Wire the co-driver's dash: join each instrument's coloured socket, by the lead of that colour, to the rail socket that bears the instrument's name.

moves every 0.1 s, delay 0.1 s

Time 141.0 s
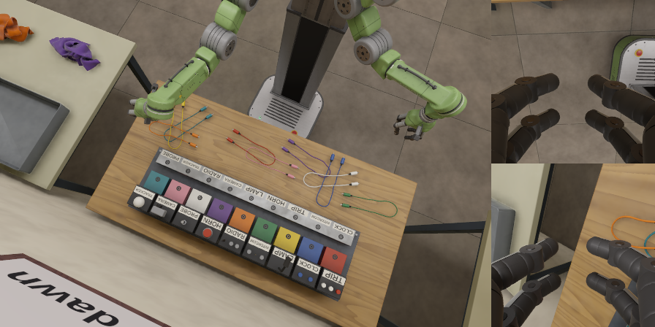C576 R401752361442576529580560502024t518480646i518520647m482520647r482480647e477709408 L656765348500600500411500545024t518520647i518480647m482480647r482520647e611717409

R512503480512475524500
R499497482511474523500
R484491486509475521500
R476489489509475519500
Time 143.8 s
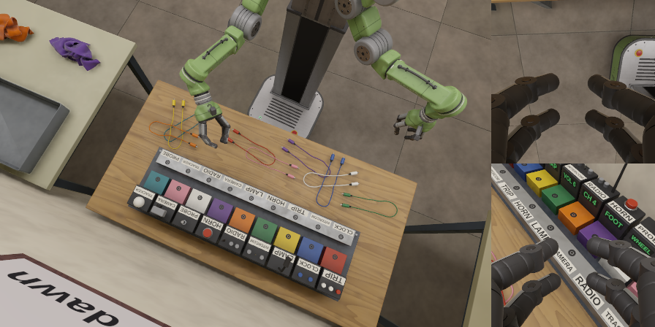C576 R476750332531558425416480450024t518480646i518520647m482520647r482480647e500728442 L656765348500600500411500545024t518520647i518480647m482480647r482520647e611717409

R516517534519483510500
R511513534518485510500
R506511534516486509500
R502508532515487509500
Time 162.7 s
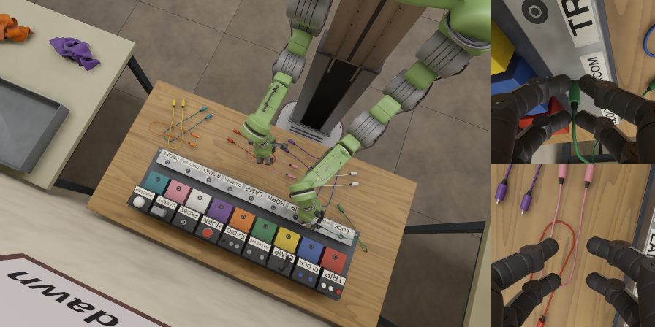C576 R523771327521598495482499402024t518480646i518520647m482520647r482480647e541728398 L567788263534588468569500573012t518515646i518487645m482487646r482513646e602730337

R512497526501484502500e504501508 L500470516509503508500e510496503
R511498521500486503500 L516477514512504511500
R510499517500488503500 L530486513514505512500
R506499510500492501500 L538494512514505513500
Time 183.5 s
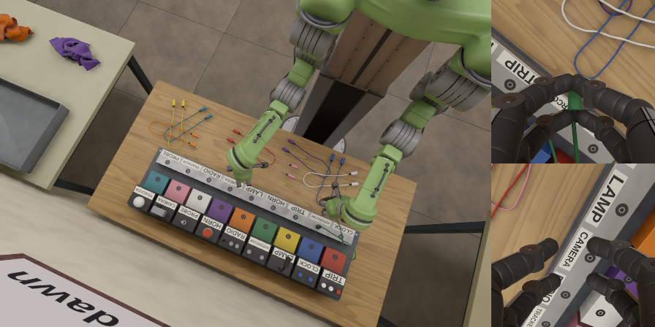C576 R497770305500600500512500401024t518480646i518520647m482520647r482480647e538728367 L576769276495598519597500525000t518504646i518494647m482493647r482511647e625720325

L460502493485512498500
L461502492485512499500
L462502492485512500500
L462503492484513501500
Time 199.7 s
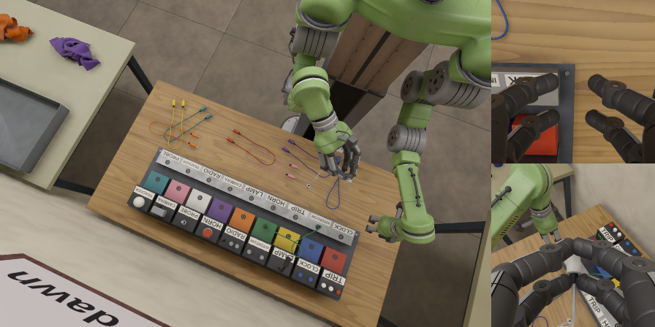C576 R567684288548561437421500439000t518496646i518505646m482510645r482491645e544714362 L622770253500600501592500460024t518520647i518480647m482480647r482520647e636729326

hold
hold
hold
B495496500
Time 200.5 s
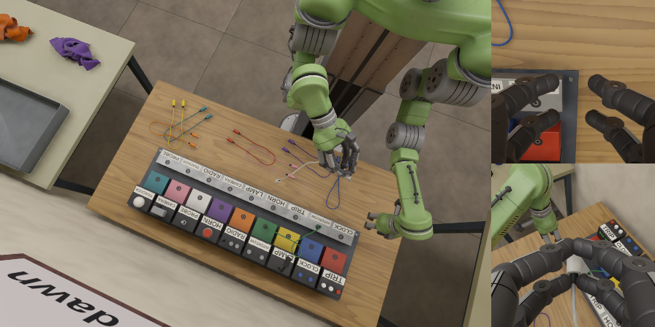C576 R566685293548562438421500439000t518496646i518505646m482510645r482491645e543714370 L621771258500600501592501460024t518520647i518480647m482480647r482520647e634729333

B449466501
B449467500
B455470500
B464476500
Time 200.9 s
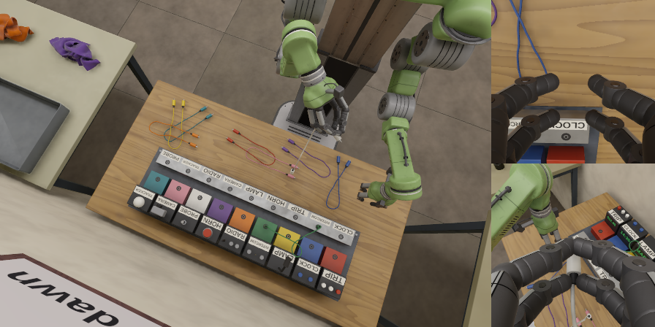C576 R561684321548561437421499439000t518496646i518505646m482510645r482491645e538714393 L616769286500600500592500460024t518520647i518480647m482480647r482520647e630729357

B476483501
R501501494501500500500 B488492500
hold
R502501495
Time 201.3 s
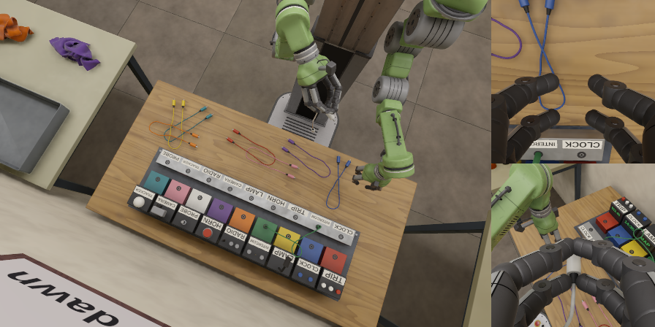C576 R558684334548561437421500439000t518496646i518505646m482510645r482491645e535714406 L614769299500600500592500460024t518520647i518480647m482480647r482520647e627729370

hold
hold
hold
hold
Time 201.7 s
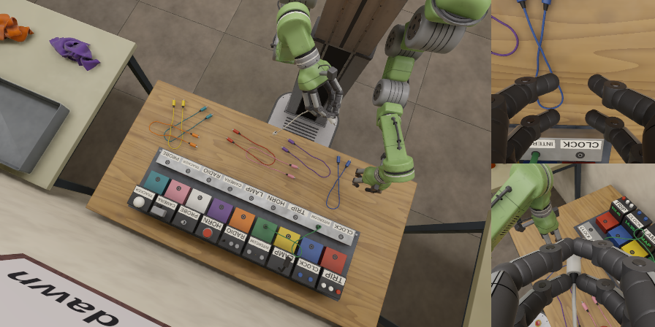C576 R559685331548562438421500439000t518496646i518505646m482510645r482491645e536714406 L614771296500600501592501460024t518520647i518480647m482480647r482520647e627729370

hold
hold
hold
hold
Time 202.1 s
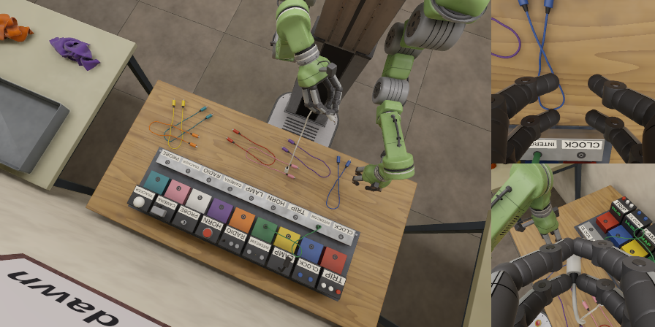C576 R558684333548562438421500439000t518496646i518505646m482510645r482491645e536714406 L614770298500600500592500460024t518520647i518480647m482480647r482520647e627729370

hold
hold
hold
hold
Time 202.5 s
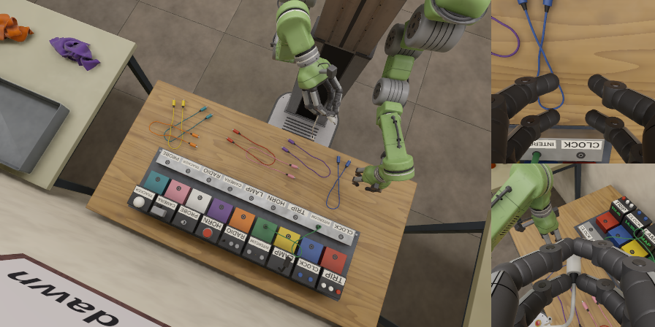C576 R559684332548562438421500439000t518496646i518505646m482510645r482491645e536714406 L614770297500600501592500460024t518520647i518480647m482480647r482520647e627729370

hold
hold
hold
hold
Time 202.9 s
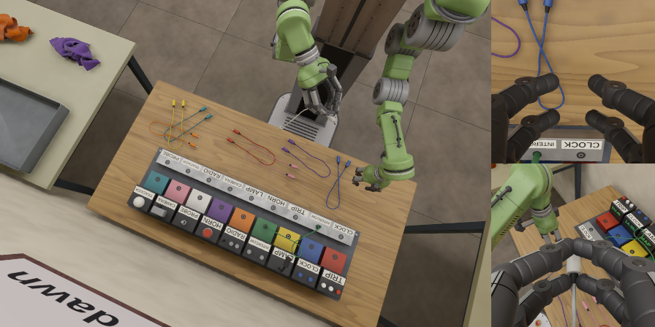C576 R559684333548562438421500439000t518496646i518505646m482510645r482491645e536714406 L614770298500600501592500460024t518520647i518480647m482480647r482520647e627729370

hold
hold
hold
hold
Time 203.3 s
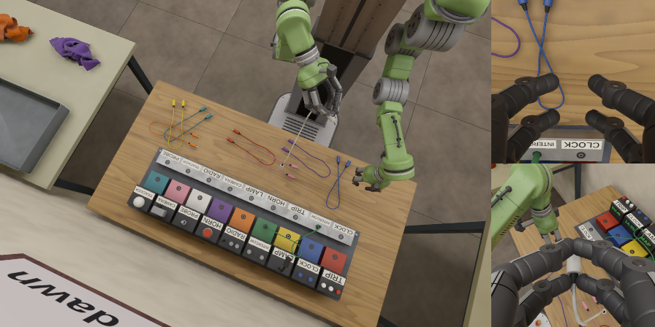C576 R559684332548562438421500439000t518496646i518505646m482510645r482491645e536714406 L614770298500600501592500460024t518520647i518480647m482480647r482520647e627729370

hold
R489500502500503500500
R476500502500507500500e493502499
R464499502500510500500e489505496 Le500500499
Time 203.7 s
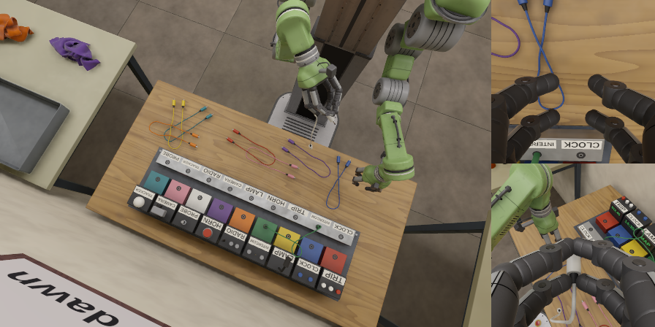C576 R557684332547562437420500440000t518496646i518505646m482510645r482491645e535714406 L614770297500600501592500460024t518520647i518480647m482480647r482520647e627729370

R458499502500511500500e487504495 Le500499500
R452499502500513500500e486502499 Le500498500
R448500502500515500500
R446500502500515501500
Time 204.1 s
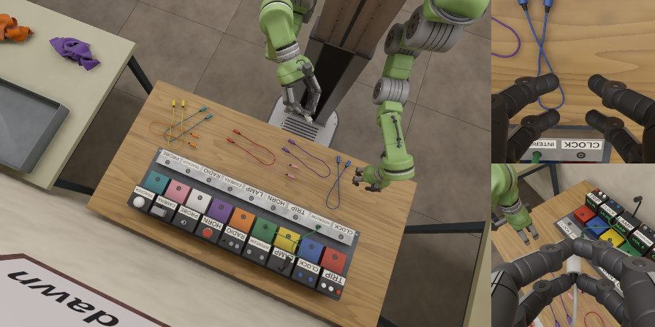C576 R540684333537561430412500453000t518496646i518505646m482510645r482491645e530716405 L614770298500600501592500460024t518520647i518480647m482480647r482520647e627728370

R446500502500515501500
R446499501500515500500
R445499501500516500500
R445500501500516501500
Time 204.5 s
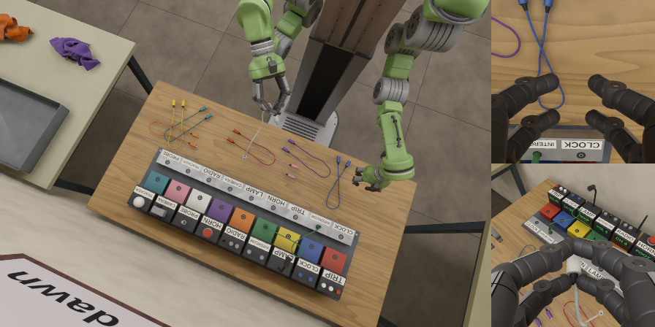C576 R517684333522561424404500473000t518496646i518505646m482510645r482491645e524715407 L614770298500600501592500460024t518520647i518480647m482480647r482520647e627728370

R445500501500516501500
R446499502500515500500
R446500502500515500500
R446502503501514501500
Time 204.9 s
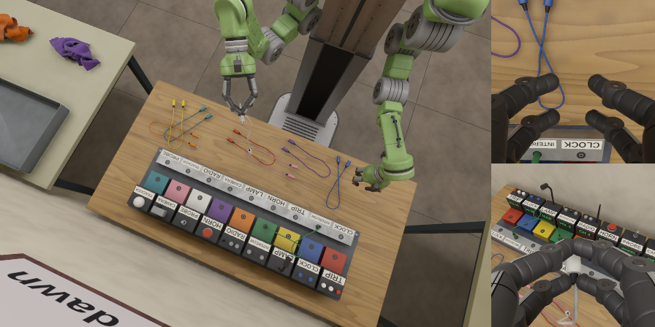C576 R494684333506562422400501494000t518496646i518505646m482510645r482491645e517714406 L614770298500600501592500460024t518520647i518480647m482480647r482520647e627728370

R447506503502511501500
R450515506505504501500
R454523509507497500500
R461530511510491500500
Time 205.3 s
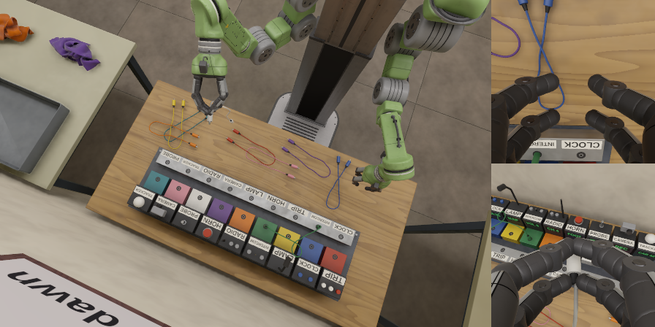C576 R472688334495565424400500507000t518496646i518505646m482510645r482491645e509712406 L614770298500600501592500460024t518520647i518480647m482480647r482520647e627728370

R469533512511487501500
R475534512511485502500
R478533513511484502500e490485500 Le500501499
R479533513511484503500e490483499 Le500502499
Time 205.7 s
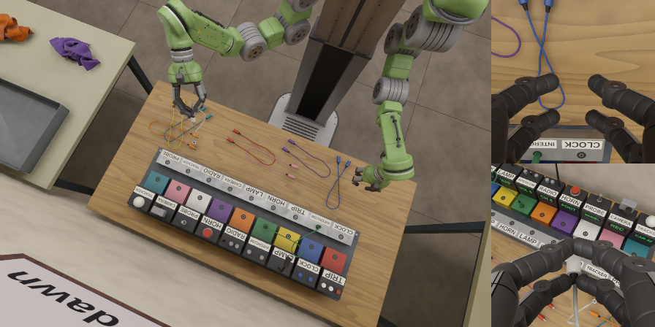C576 R458701339507575434401500490000t518496646i518505646m482510645r482491645e502708406 L614770298500600501592500460024t518520647i518480647m482480647r482520647e627728370

R480533513511484503500
R480535512511484504500
R479534512511484505500
R479534513511484505500
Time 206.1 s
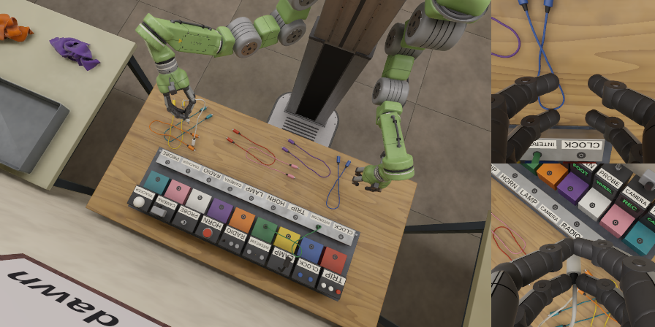C576 R449716345518585450406500467000t518496646i518505646m482510645r482491645e497702406 L614770298500600500592500460024t518520647i518480647m482480647r482520647e627729370

R480533514511484506500
R481533513510484507500
R481532511510484507500
R482532508509484508500e490505489 Le500501499
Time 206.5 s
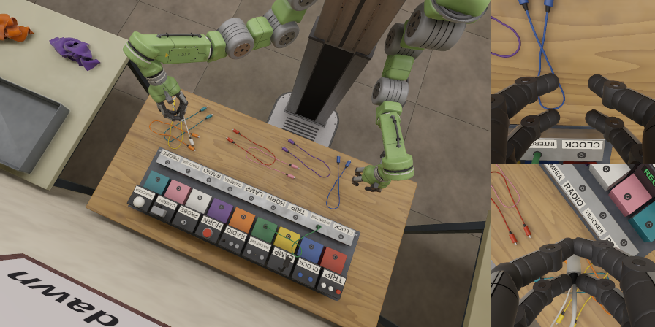C576 R440731350521592468416500446000t518496646i518505646m482510645r482491645e492700403 L614770298500600501592500460024t518520647i518480647m482480647r482520647e627729370

R484530505509484509500e493507489
R485530502509484510500e496511488
R486528499508485510500e497514487 Le500497500
R488527496508485511500
